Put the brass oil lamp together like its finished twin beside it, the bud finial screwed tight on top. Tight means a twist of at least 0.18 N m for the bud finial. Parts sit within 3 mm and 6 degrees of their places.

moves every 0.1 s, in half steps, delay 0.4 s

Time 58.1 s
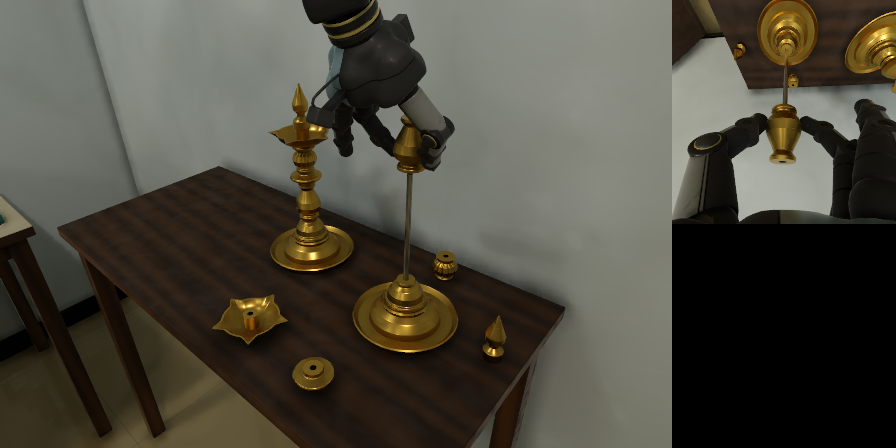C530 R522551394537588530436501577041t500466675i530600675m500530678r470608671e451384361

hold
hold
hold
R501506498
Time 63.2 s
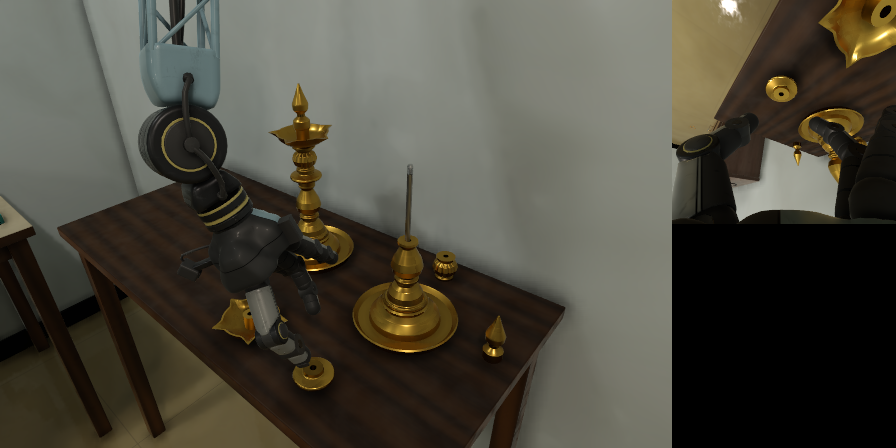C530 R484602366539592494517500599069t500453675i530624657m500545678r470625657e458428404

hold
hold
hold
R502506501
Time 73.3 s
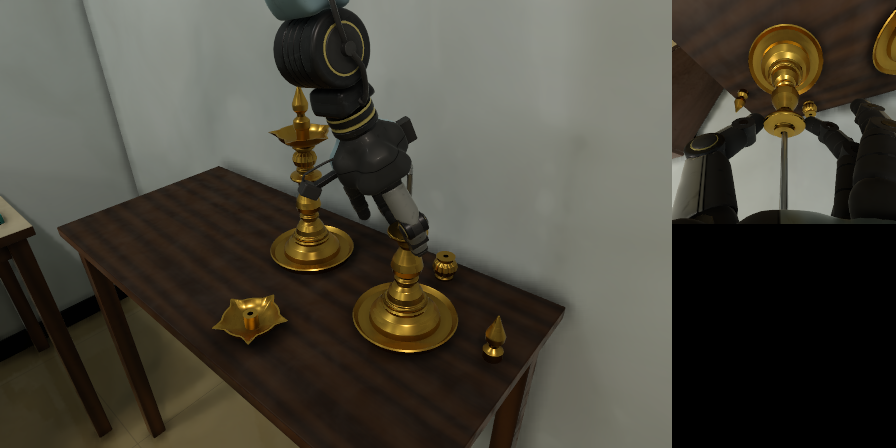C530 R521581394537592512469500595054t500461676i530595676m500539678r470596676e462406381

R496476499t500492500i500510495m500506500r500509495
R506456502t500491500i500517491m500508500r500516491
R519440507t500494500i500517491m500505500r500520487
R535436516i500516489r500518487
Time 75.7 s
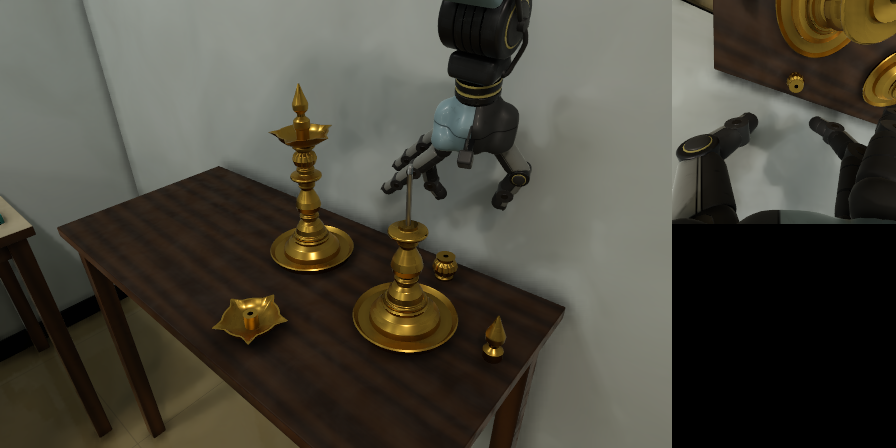C530 R549582417507596526406498534070t500452676i530625657m500545678r470625657e495430338

R490558509498488499500
R494552510500494500500
R496542509
R499530504
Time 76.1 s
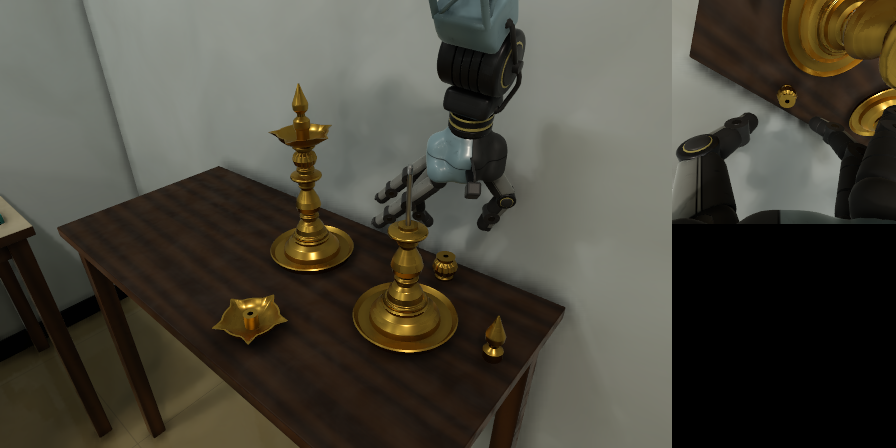C530 R545594418501597524401498513070t500452676i530625657m500545678r470625657e500441338

R500518504
R499508502
hold
hold
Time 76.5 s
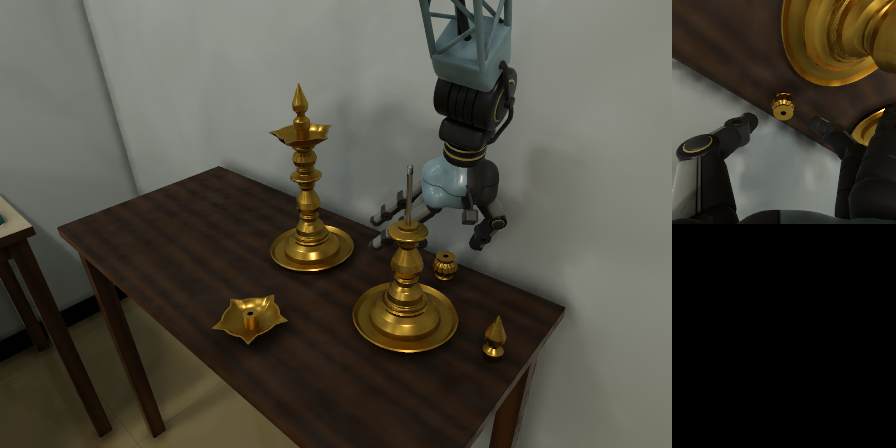C530 R544604420500597524400498510070t500452676i530625657m500545678r470625657e502449340

R500500500
Rt500502500m500498500
R501508503t500505500m500495500
R502514507
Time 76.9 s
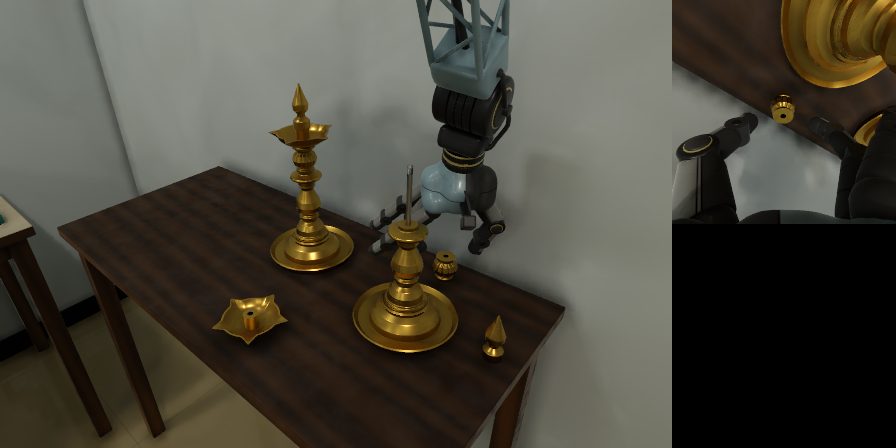C530 R544605421500597524401498510070t500452676i530625657m500545678r470625657e502450341

R501522509t500505500m500495500
R500526511t500502500m500496499
R499528508t500508499i500497502m500487498r500495504
R500528506t500502500i500500499m500499500r500499500
R500530504498502499500t500506499i500499500m500493499r500498502
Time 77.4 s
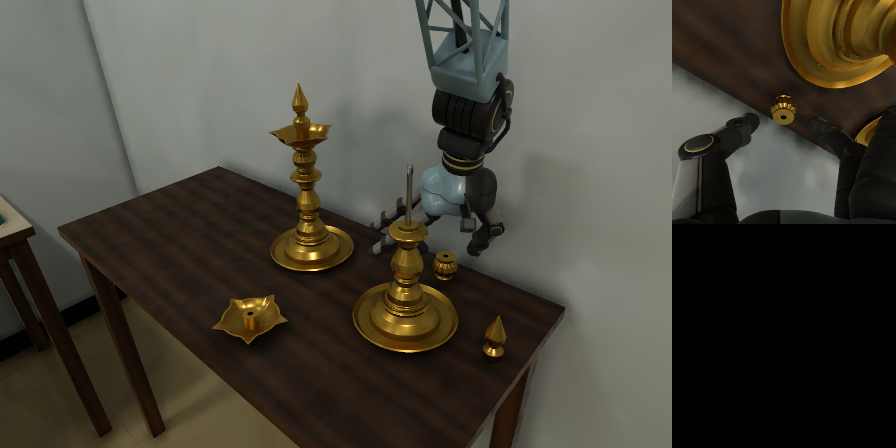C530 R544606421500597524401498510064t500455676i530625657m500542678r470625657e502452342

R499530502t500499501i500503498m500505501r500503498
R500522500
R500514500m500505501
R500508500t500499500
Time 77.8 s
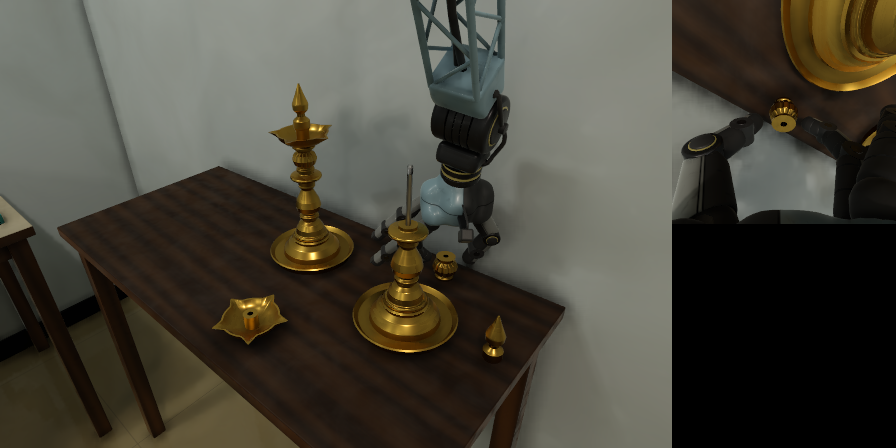C530 R544613423500597524401498510051t500460675i530623658m500534677r470622659e503458345

hold
hold
hold
R499500502t500504500m500496500
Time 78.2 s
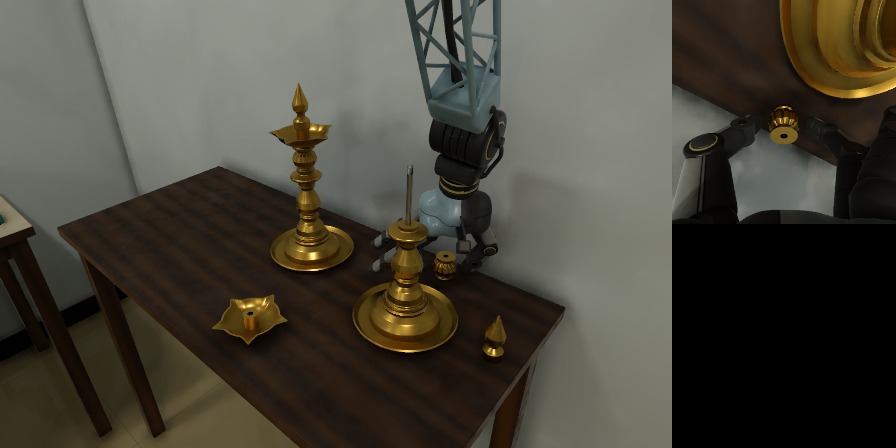C530 R544617423501597523401498511055t500459676i530625656m500538678r470625657e503461346

R500500504t500505500m500495500
Rt500505500m500495500
Rt500505500m500495500
Rt500505500m500495500
Rt500505500m500495500
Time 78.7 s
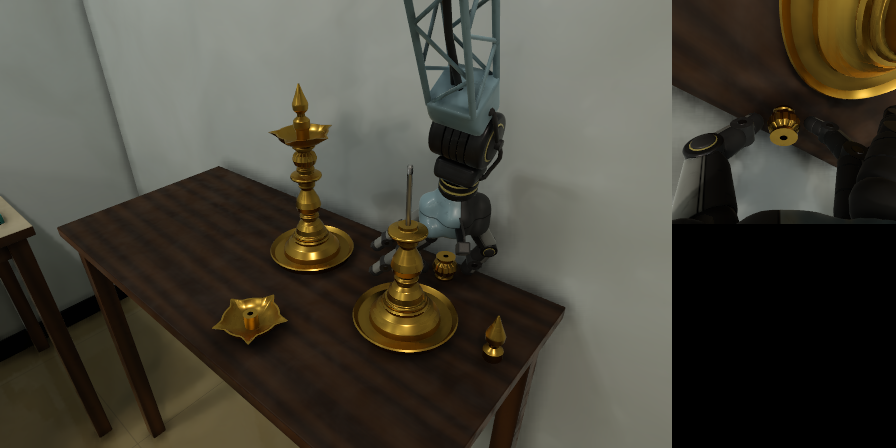C530 R544618424501597523401498511051t500461676i530625657m500536678r470625657e503461347

Rt500505500m500495500
Rt500504499i500499501m500493498
Rt500512497i500496504m500481494r500496503
Rt500519493i500493506m500470488r500492506
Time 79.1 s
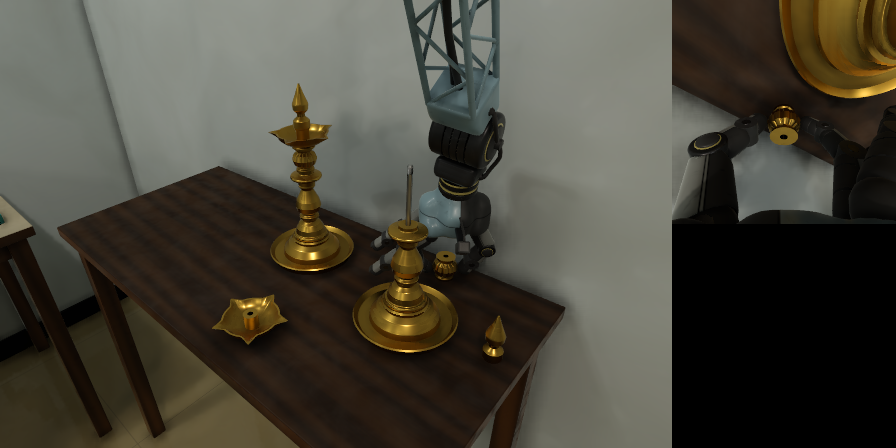C530 R545618424501597523401498511041t500467676i530625657m500531679r470625657e503461347

Rt500521492i500492507m500468487r500490508
R500498500t500522492i500492506m500467487r500492506
R500492500t500521493i500492506r500496503
R501484498i500492506r500498501
R503474493i500492505
R507460488i500492505
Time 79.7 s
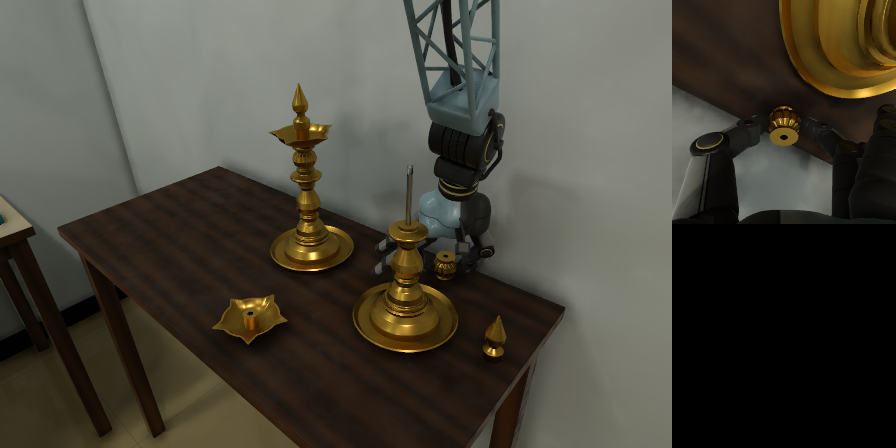C530 R544618424501597523401498511037t500469675i530618663m500529678r470612667e503462347

R511438483500504500500
R513418477500508500500i500494503r500504497
R513406479500516500500
R510400485499522502500i500495503
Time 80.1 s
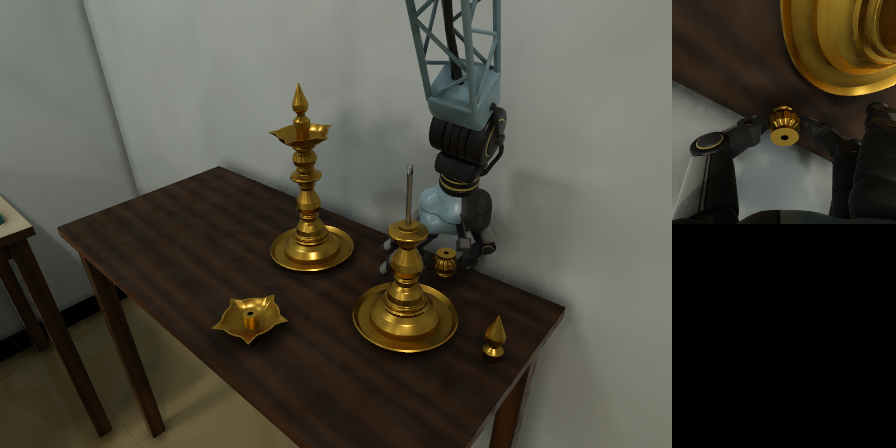C530 R545614423501597523401498511037t500469675i530608670m500529678r470604673e503457345

R505398493499526502500i500495503
R499398497500528500500
R490400503500528500500
R485402505499530502500e451412521
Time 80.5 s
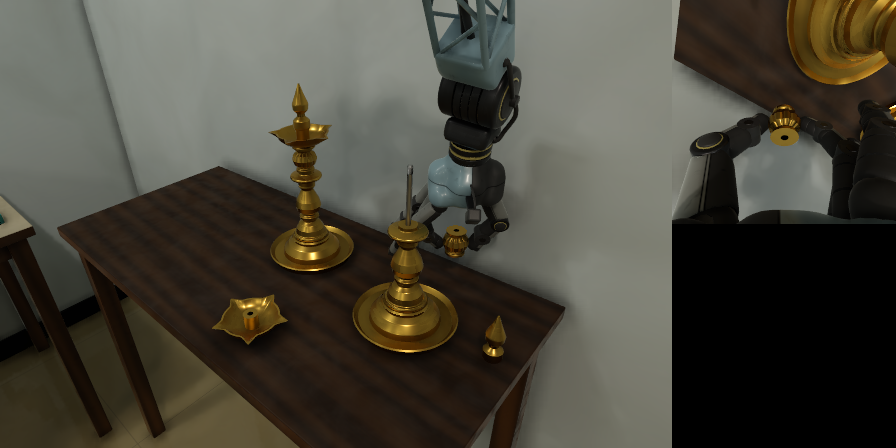C530 R547599419503597523402499517037t500469675i530602673m500529678r470602674e501445341

R477406504499530502500
R469408496500530500500
R460412486500530500500
R455418472499530502500
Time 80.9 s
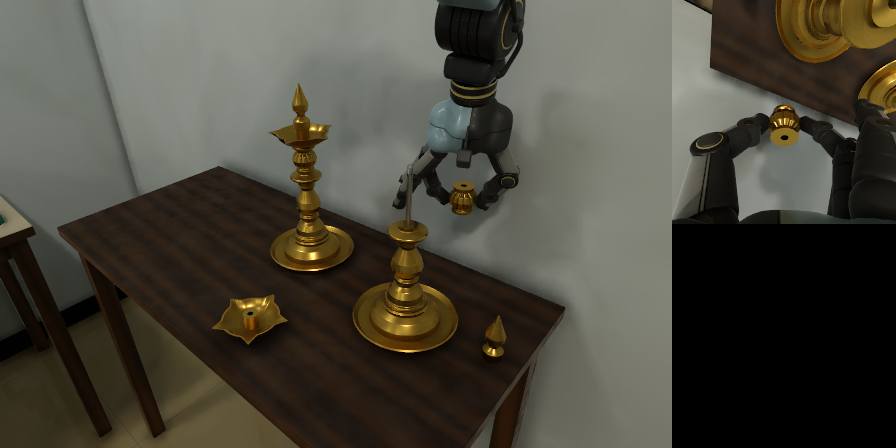C530 R547575419508597522408498540037t500469675i530598676m500529678r470602674e490421343

R448430458499528502500
R445440444499526502500
R447452434499524502500
R452464431500520500500
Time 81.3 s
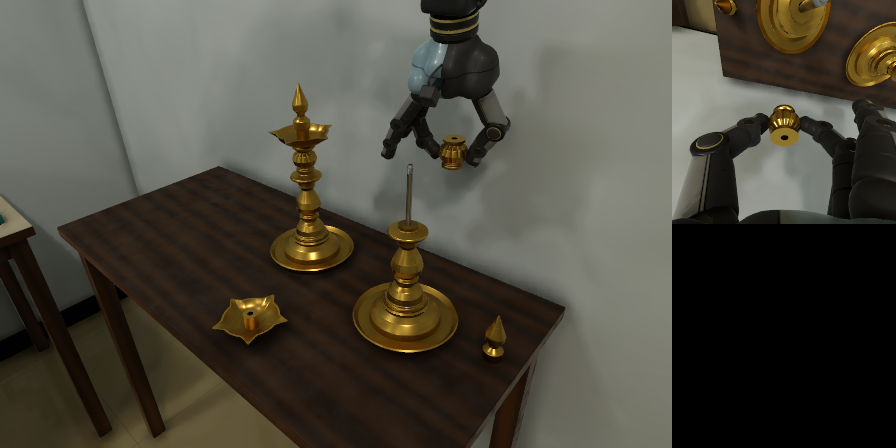C530 R540556417513597520420498560037t500469675i530598676m500529678r470602674e476401345

R459476441497514501500
R468482451497508501500
R478490468
R487494480
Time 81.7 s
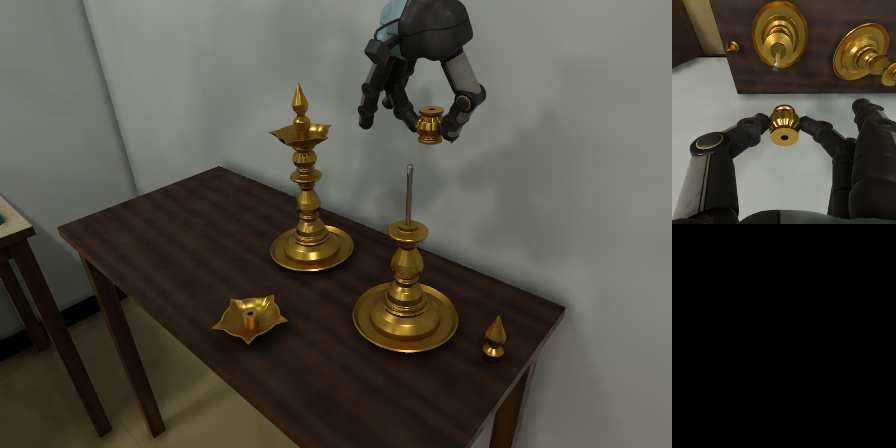C530 R530545406516597518432498573037t500469675i530598676m500529678r470602674e465389342

hold
hold
R500498500
hold
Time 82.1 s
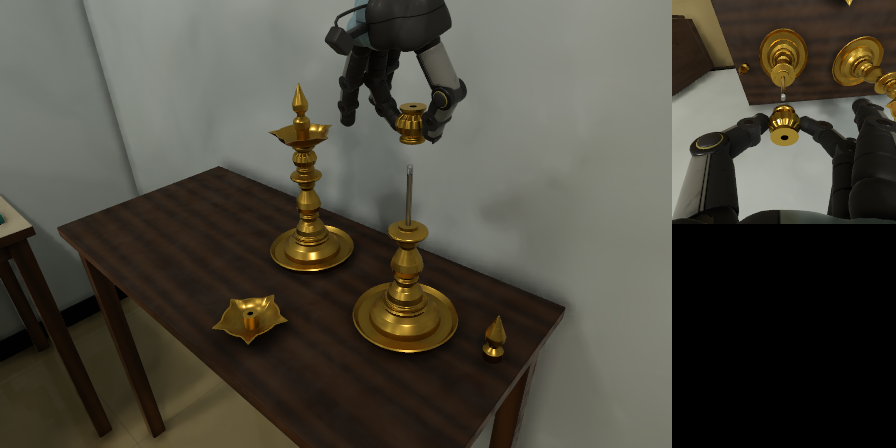C530 R522541395518597516437498578037t500469675i530598676m500529678r470602674e457382338

hold
R500502500
R500508500
R500510500
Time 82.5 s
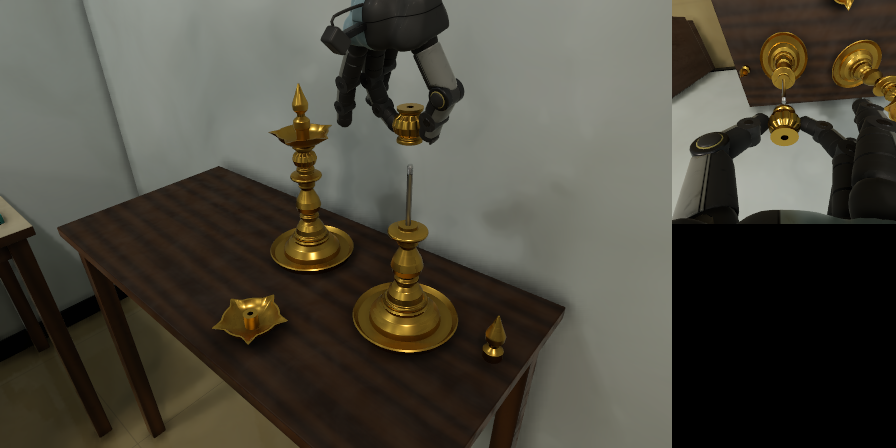C530 R522541394517597516437498578037t500469675i530598676m500529678r470602674e457382337

R500510500
R500508500
R500508500
R500508500
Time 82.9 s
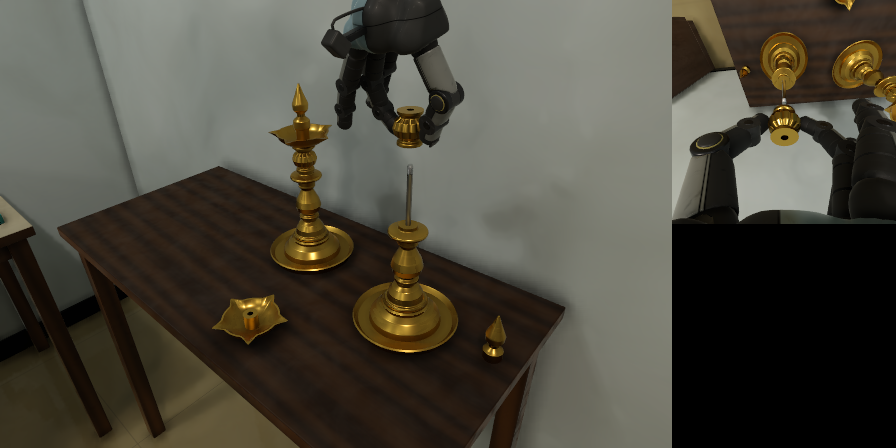C530 R522542395517597516437498578037t500469675i530598676m500529678r470602674e458382338

R500508500
R500508500
R500508500502500501500
R500510500
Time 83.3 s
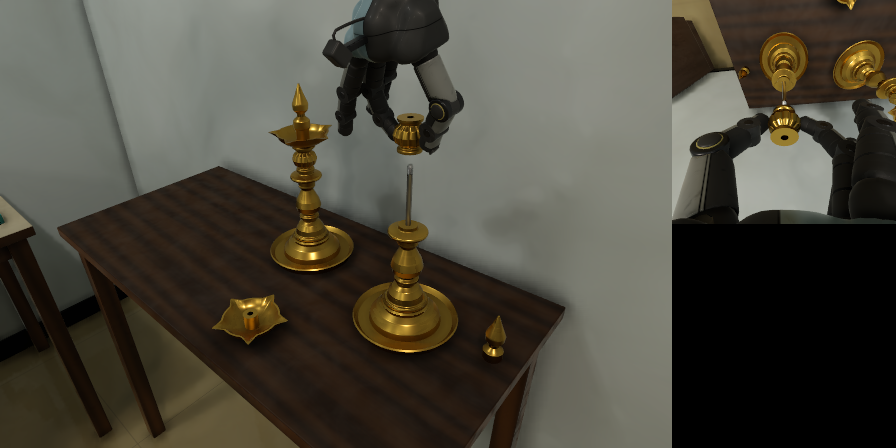C530 R522545395517597516437498578037t500469675i530598676m500529678r470602674e459384339

R501510498
R498508499
R498506499
R500506500
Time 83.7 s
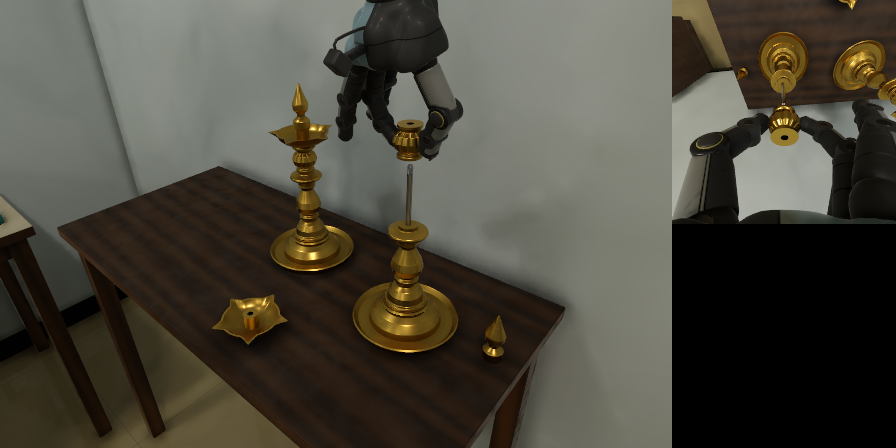C530 R522547395517597516437498578037t500469675i530598676m500529678r470602674e461385339

R500504500
R500504500
R498504499
R500504500
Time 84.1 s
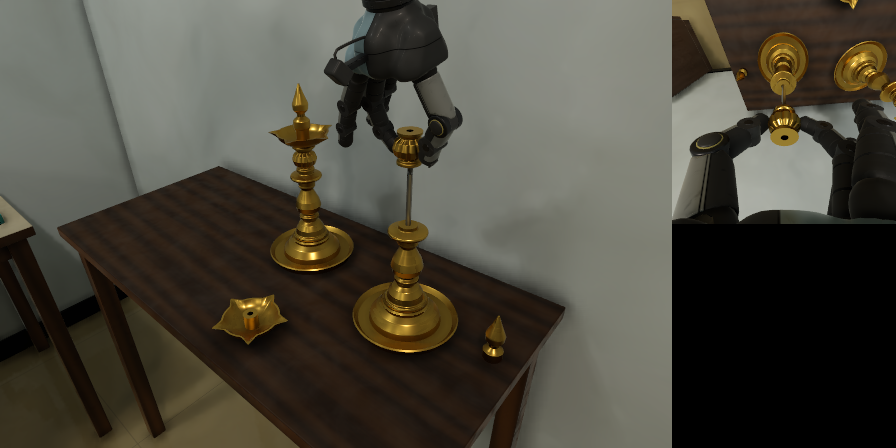C530 R522549395517597516437498578037t500469675i530598676m500529678r470602674e462386340

R500504500
R498504499
R499504497
hold
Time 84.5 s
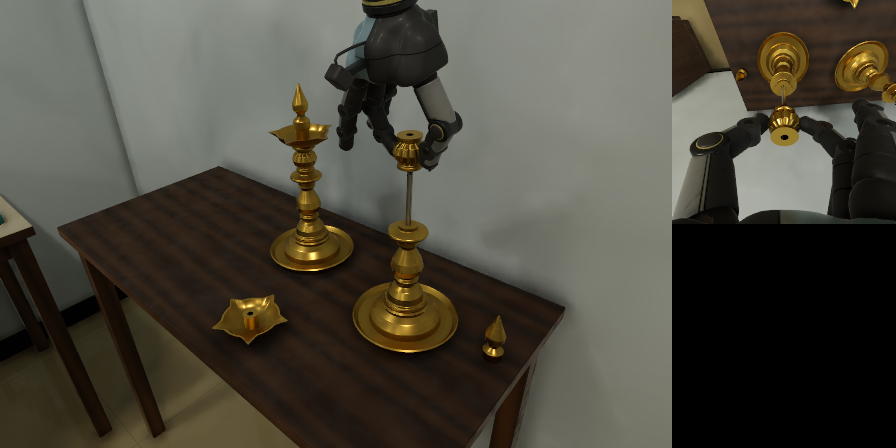C530 R522550395517597517437498578037t500469675i530598676m500529678r470602674e462387340

hold
hold
R498506499
R498516499
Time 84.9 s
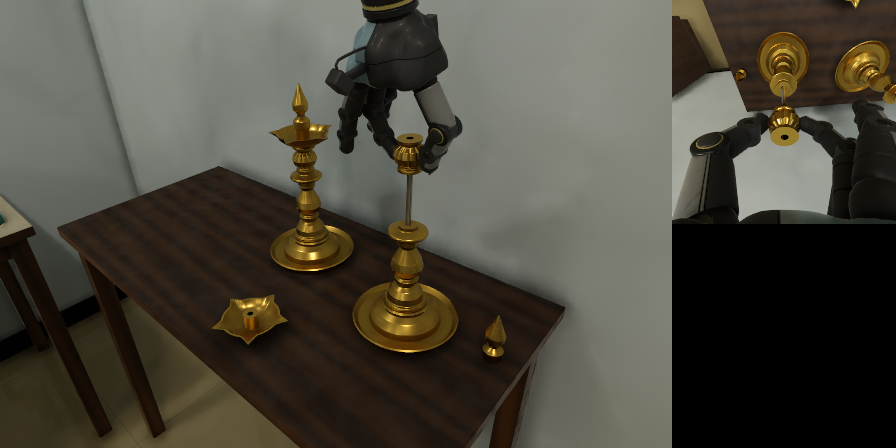C530 R522551395517597517437498578037t500469675i530598676m500529678r470602674e463387341

R498534499
R498548499
R498560499
R498562499
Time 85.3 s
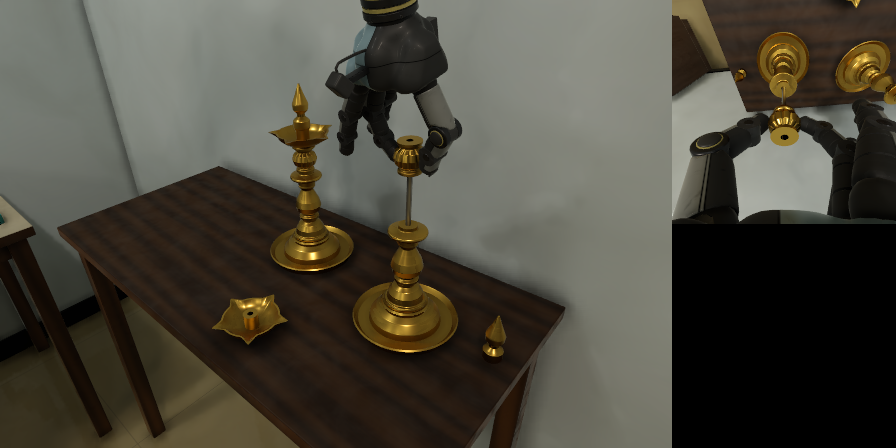C530 R522553395517597517437497578037t500469675i530598676m500529678r470602674e464388342

R498554499
R498542499
R499528497
R498516499
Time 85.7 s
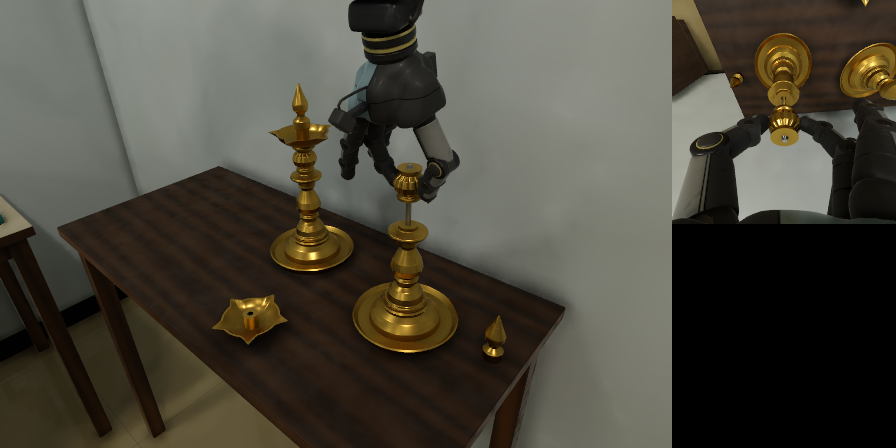C530 R522565395516597516437497578037t500469675i530598676m500529678r470602674e470396347

R498506499
hold
hold
hold
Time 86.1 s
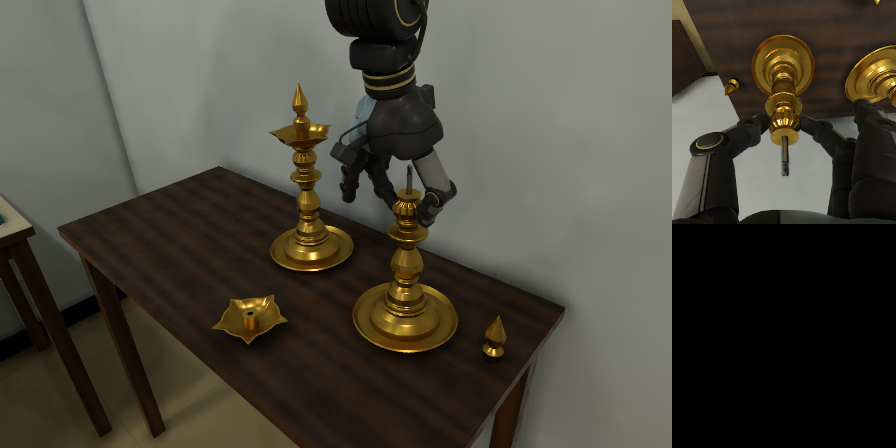C530 R522572395517597517437497578037t500469675i530598676m500529678r470602674e473400351

hold
R500500500t500510497m500483495r500503498
Rt500499500m500499500r500501500
Rm500501500
hold
Rt500500499
R498500499t500499500i500502499m500501500
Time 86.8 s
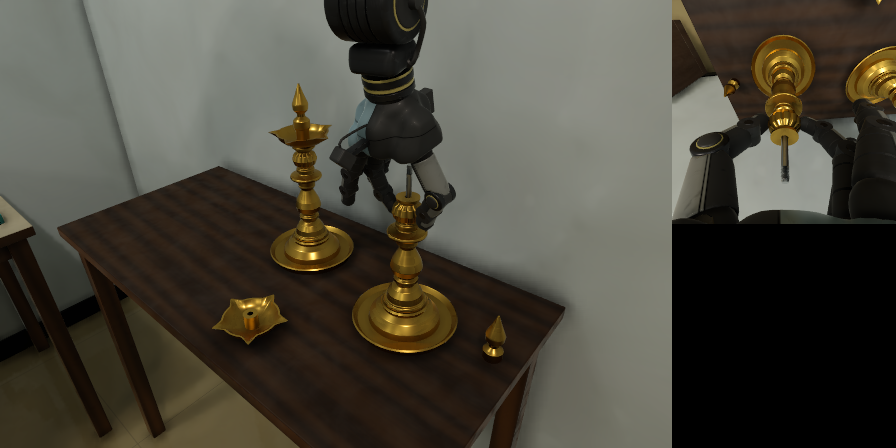C530 R522573395517597516437498578038t500468675i530598676m500529678r470601675e473401351

R491494494t500495500i500506497m500505500r500505497
R483488489t500491501i500515491m500509500r500513491
R462486481t500490501i500519487m500507500r500515489
R442490477t500495500i500517488m500504500r500510492
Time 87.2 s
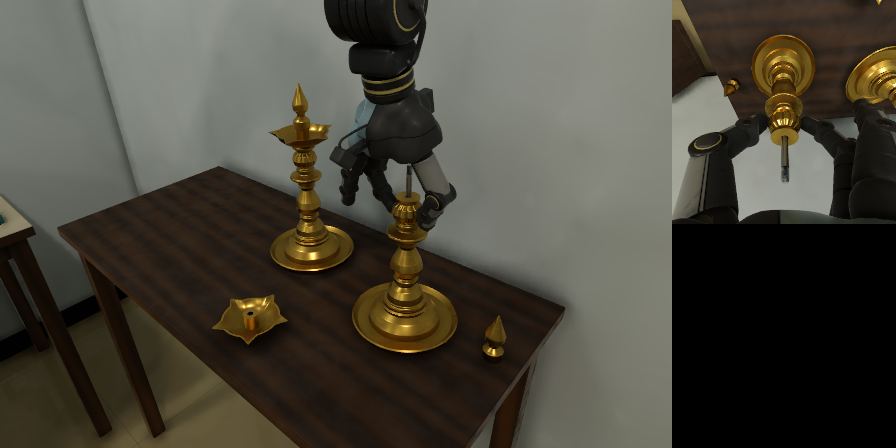C530 R522573395517597516437498578042t500466675i530598676m500532678r470602674e473401351

R433500480i500512490r500511491
R431512485t500501500i500509493r500509493
R435522489
R440526493501498498500r500504497
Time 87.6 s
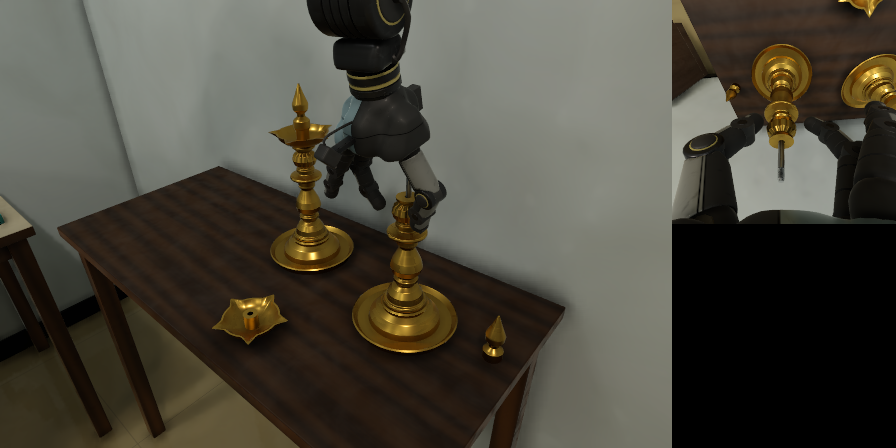C530 R514570391517597517437498578058t500458676i530615665m500539678r470615665e469396351

R431534496501498496500i500501499
R417544497502496494500e482526579
R408552498505494493500e485540587
R409552496506494491500i500502498e487550592
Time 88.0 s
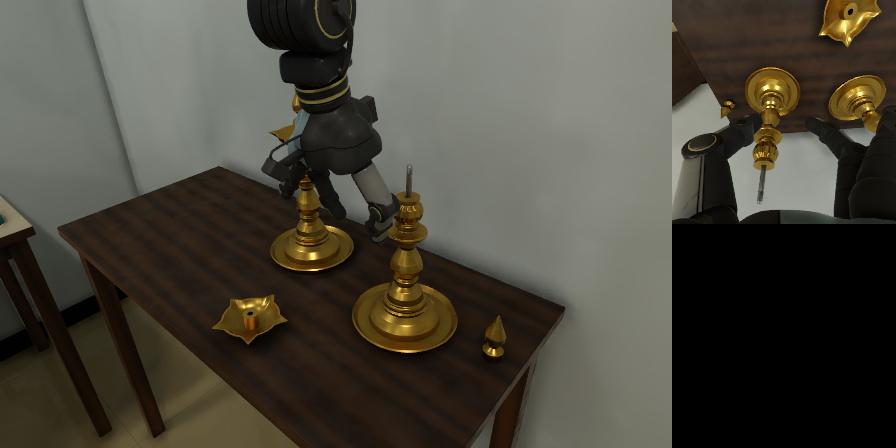C530 R500574389517597517437498578057t500459676i530624657m500539678r470624657e464395360

R409554496506496490500
R411554497506496490500
R415554497506494491500
R423552498503494493500
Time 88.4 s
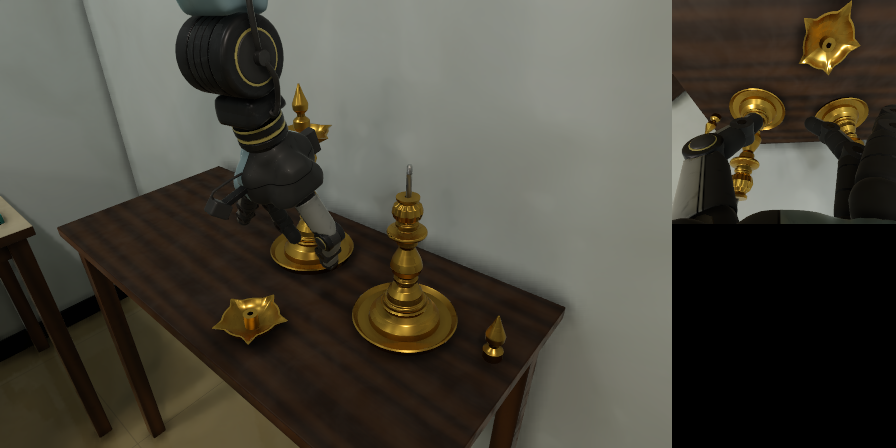C530 R484583388521596521434498576057t500459676i530623659m500539678r470624658e462400373

R438548499502496494500
R452540502
R471528502
R487518501
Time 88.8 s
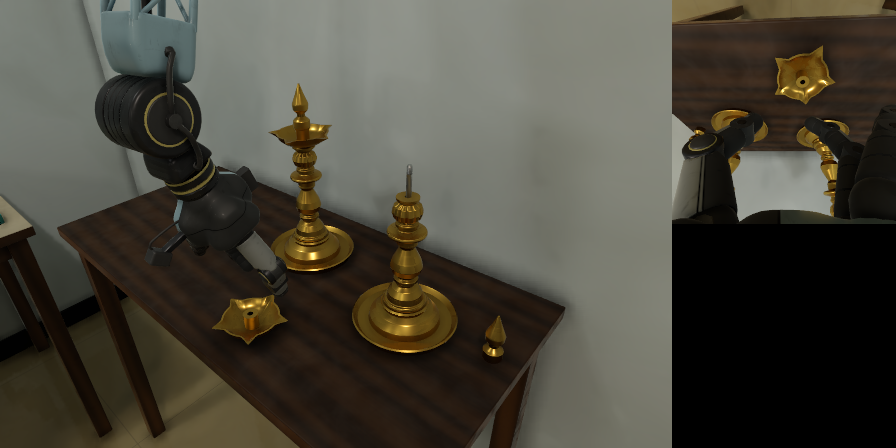C530 R464596388527593526431500573057t500459676i530623659m500539678r470623658e459420397

R496510500
hold
hold
hold
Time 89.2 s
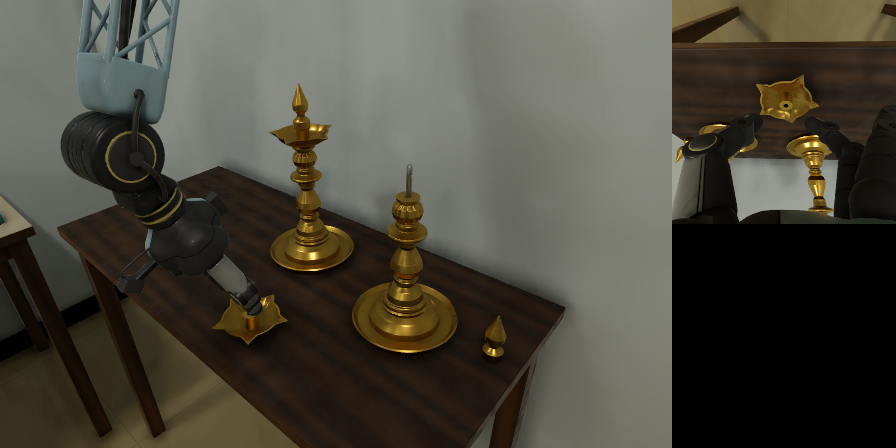C530 R457602388528592526431500572057t500459676i530623659m500539678r470623658e458429404

R503504503t500503500i500502498m500497500
R506510507t500507500m500493500
R505516509501500498500t500510500m500490500
R505518509t500503499i500502498m500496499r500501499
R506518507t500510498i500499500m500486497r500498501
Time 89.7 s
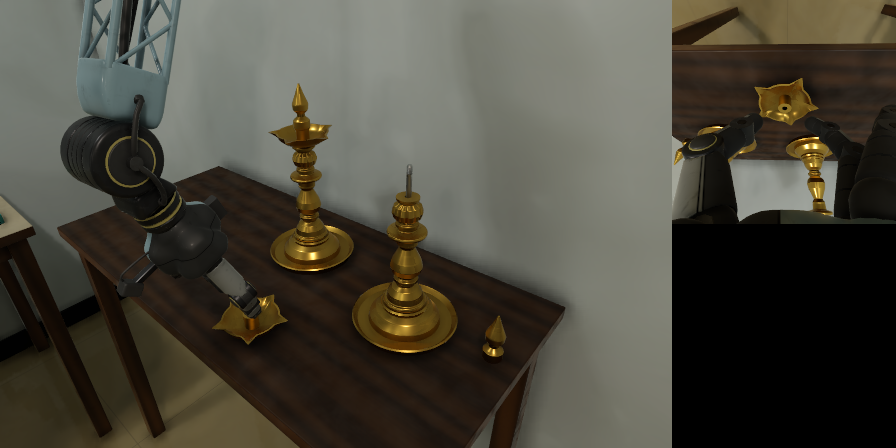C530 R457603388528592526431500572057t500459676i530623659m500539678r470623658e458431405

R507518505t500502500i500503497m500498500r500501499
R505520504502500501500t500501500
R503522503t500508499i500503497m500490498r500502498e516524498
R502520501t500500501i500505496m500500501r500504496e511522500
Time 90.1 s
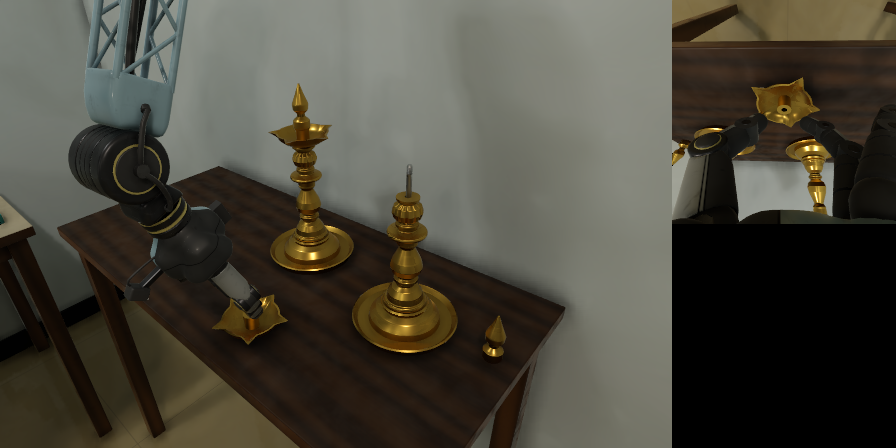C530 R458607390529592527431501572042t500466676i530622660m500531678r470623658e458435407

R502520501t500502500m500497500r500503497e507522505
R501518503t500498501i500503497m500506502e504520506
R502514501i500504496r500505496e506516502
R501508498i500504496
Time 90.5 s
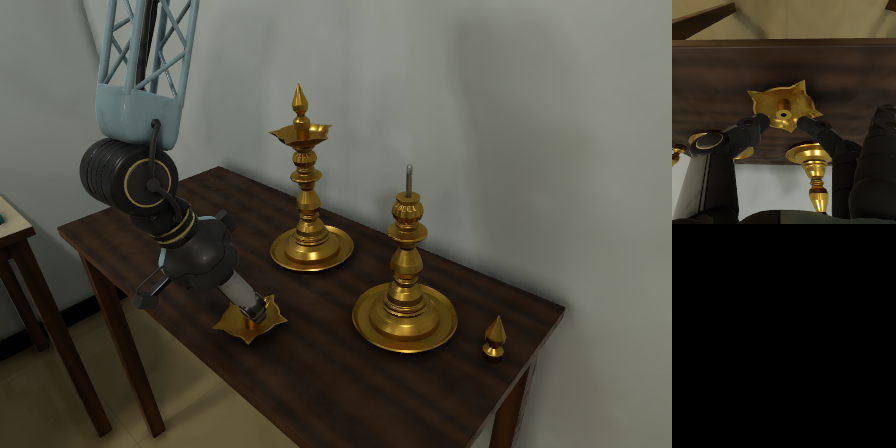C530 R459611391528592527431500572030t500471675i530619662m500524677r470620661e461440407

Ri500505496r500505496
Rr500502498
Ri500504496
Rt500502500i500501498m500498500
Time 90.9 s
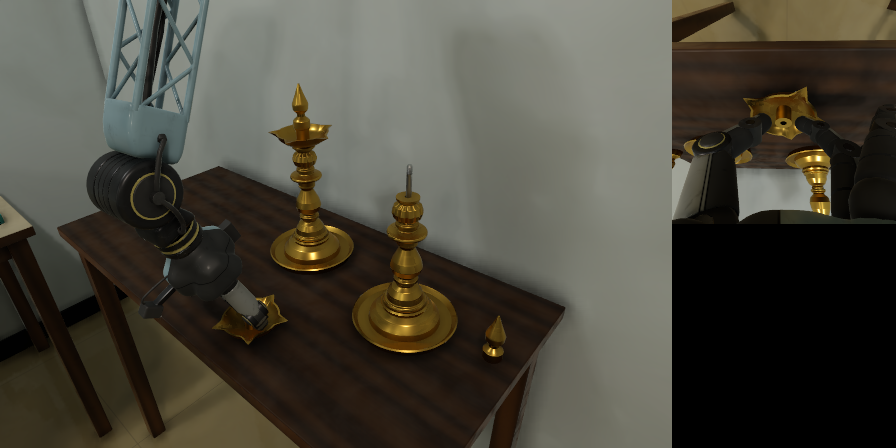C530 R459615391528592527431500572032t500471676i530620661m500526678r470621661e462443408

R500502500t500505500i500501499m500495500
hold
R500502500t500505500m500494500
Rt500505500m500494500
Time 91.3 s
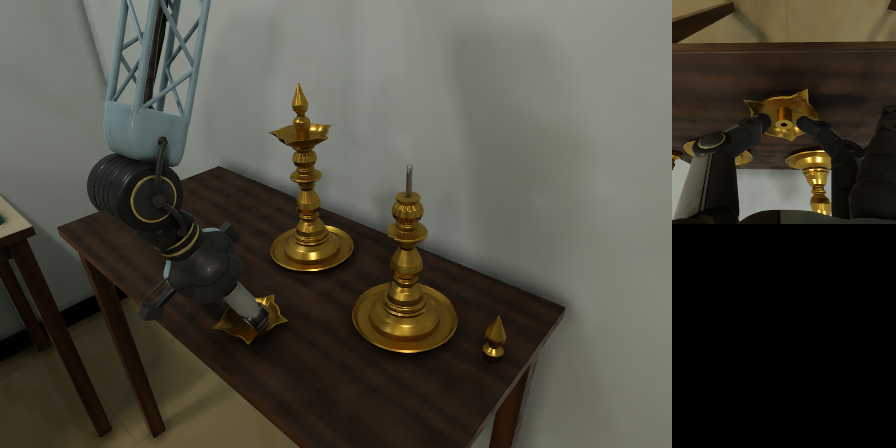C530 R459615391528592527431500572034t500470676i530624657m500528678r470623659e462444408

Rt500505500m500494500
R500500500t500505500m500499500
Rt500503499i500499501m500493497r500502498
Rt500511496i500494505m500481492r500499501
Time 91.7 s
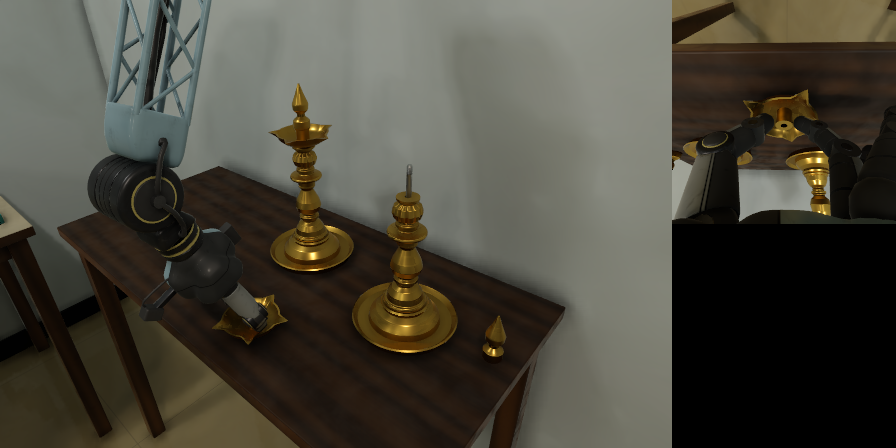C530 R459615391528592527431500572025t500475676i530625656m500523678r470622659e462444408

Rt500518492i500493506m500470486r500495504
Rt500520491i500493506m500468485r500492506
R502494501t500520491i500492506m500468485r500491507
R503488503i500492506r500492506
R510478508i500492506r500492505
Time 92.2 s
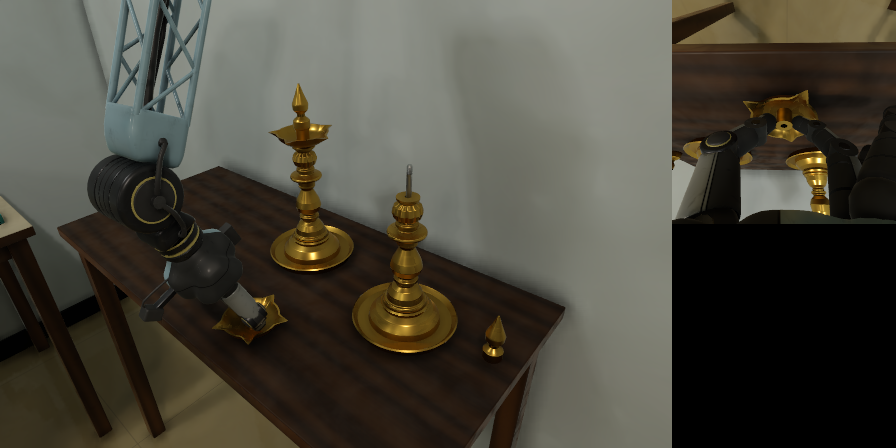C530 R459616391528592527431500572018t500478676i530622659m500520678r470621660e462444408

R516468513i500492505r500493504
R528448522i500492505r500494503
R538434528500502500500i500492505r500493504
R542420530i500492505r500492504
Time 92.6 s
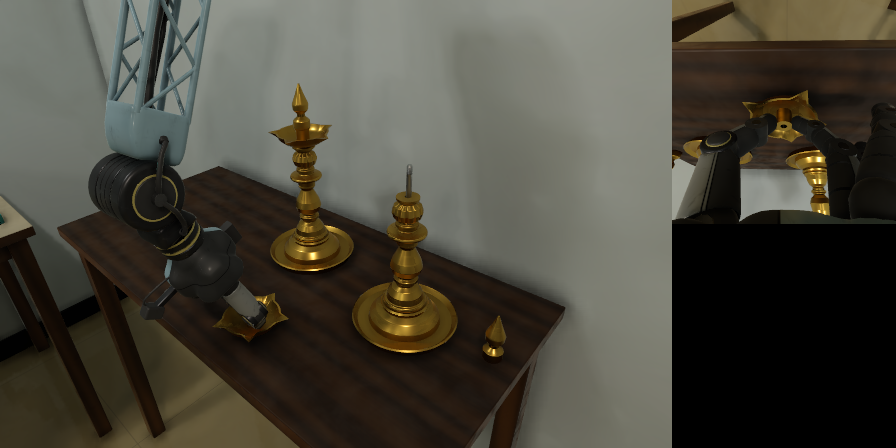C530 R460614392528592527431500572017t500479675i530613666m500519678r470612668e461441408

R543410528500504500500e469392449
R539404522500506500500i500496502r500495502e465390443
R535402516500506500500i500499500r500495502e460394439
R530400510500506500500e455398435
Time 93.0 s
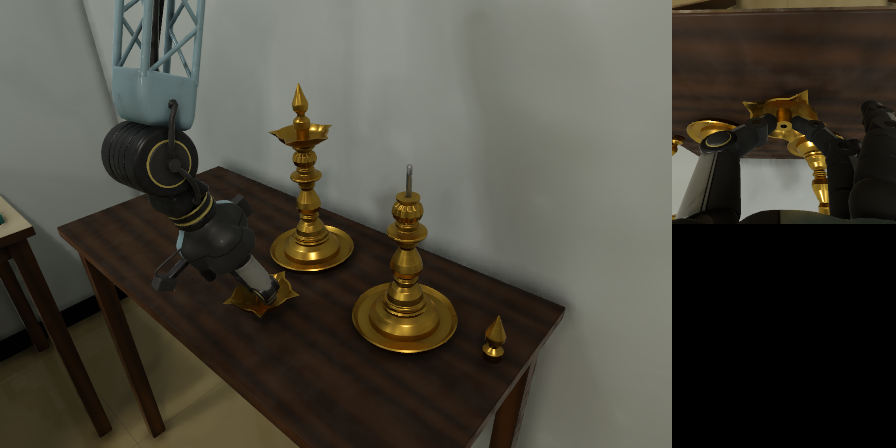C530 R467603397529592527432500573017t500479675i530604672m500519678r470603672e457423401

R530398505500506500500i500499500e450402431
R528398500500506500500i500497501e447408427
R525398497500506500500e444414424
R527398491500508500500i500496501e441420421
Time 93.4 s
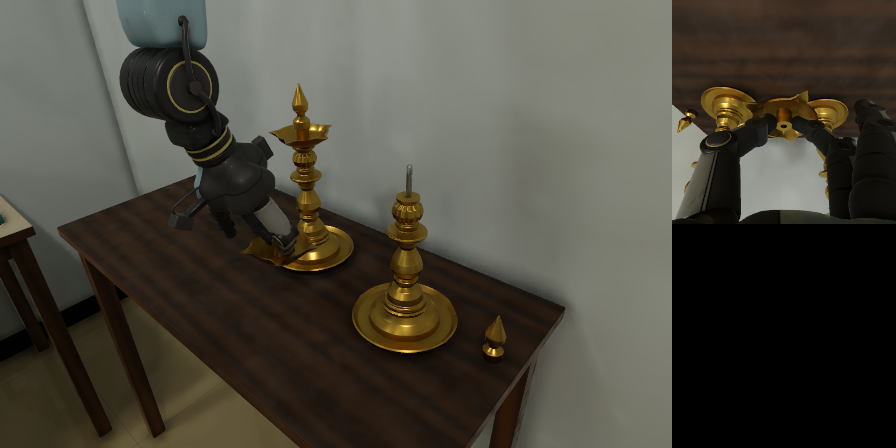C530 R475582401529592526434500575017t500479675i530599675m500519678r470596675e448400388

R529398486500508500500e443428417
R533402481500506500500e448436415
R539408479500506500500e456446416
R551418475500506500500e472460420
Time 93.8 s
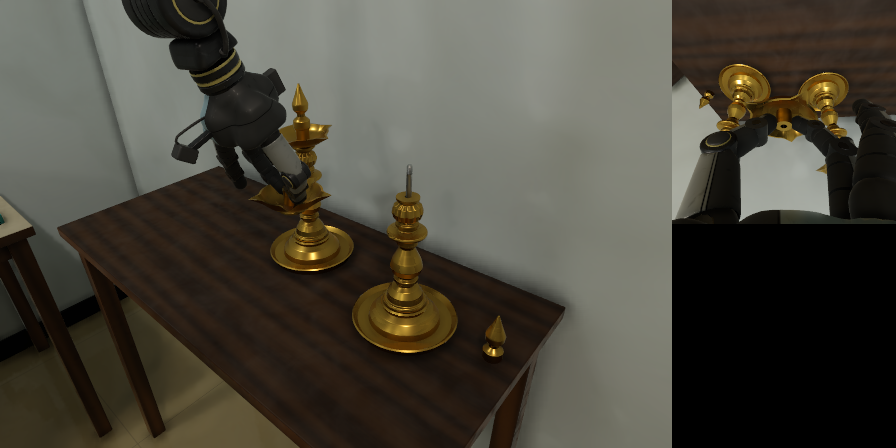C530 R480560401530592525438500578017t500479675i530596676m500519678r470595676e436381372

R562432473500506500500e490474427
R574458476500506500500e517494446
R585482482500506500500e539510466
R588504494500504500500e555522487
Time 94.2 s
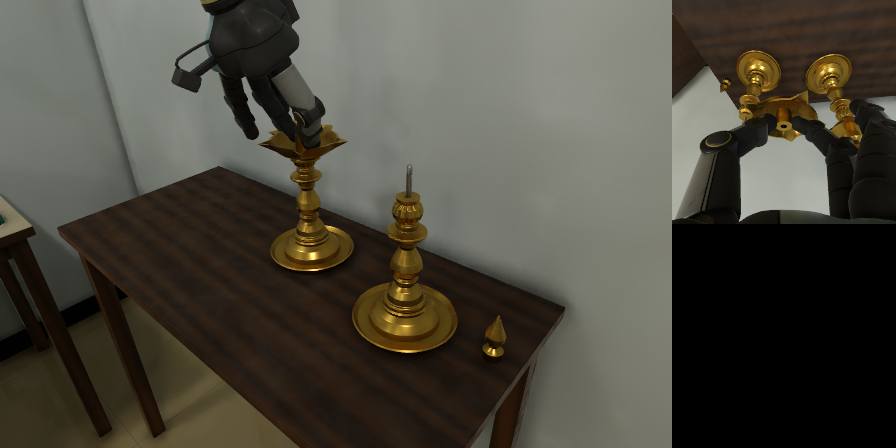C530 R487542398531592523441500581017t500479675i530594676m500519678r470595676e429371358

R589516503501504498500e563530499
R574518508e556530505
R555516509e542526508
R536510508
